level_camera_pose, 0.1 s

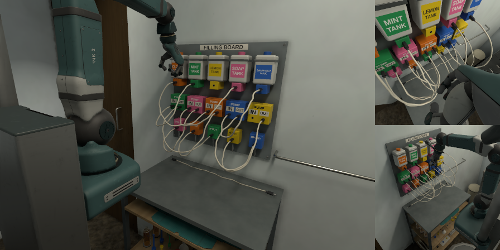R -87 41 927, -47 80 38, 85 52 -4, 12, tips 17 28 106, 17 66 108, 6 43 74. Base. Camera 591, 1 28 96, 100 -3 0
R478510482453580538585552496012t500500500i500500500m500500500 B500500500

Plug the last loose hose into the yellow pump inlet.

R485512466454584529588547502012
